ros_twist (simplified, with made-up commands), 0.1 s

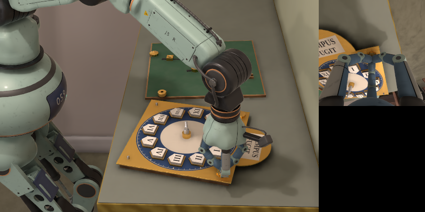R 569 -330 33, -1 1 -100, -79 -61 0, 0, tips 0 -8 134, 7 4 134, -7 3 134. Base. Camera 597 -1147 781, -16 80 -57, 99 16 -5

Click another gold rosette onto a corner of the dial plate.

twist: {linear: {x: 0.000, y: 0.000, z: -0.027}, angular: {x: 0.00, y: 0.00, z: 0.00}}
gripper: {position: 0.000}
thumb: {thumb_x: 0.000, thumb_y: 0.000, thumb_z: 0.000}
index: {index_x: -0.010, index_y: -0.004, index_z: -0.005}
middle: {middle_x: 0.010, middle_y: -0.005, middle_z: -0.005}
cmd_vel: {linear: {x: 0.000, y: 0.000}, angular: {z: 0.00}}
